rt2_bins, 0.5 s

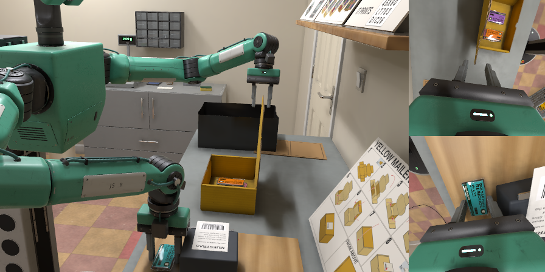R 485 -344 26, 0 1 -100, 100 1 0, 49. L 687 223 265, 0 -31 -95, -100 -1 1, 41. Base. Camera 672 -1046 565, -13 94 -32, 99 15 2

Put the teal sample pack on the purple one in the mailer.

0 128 128 128 127 127 128 166 128 128 128 128 128 128 160 128 128 128
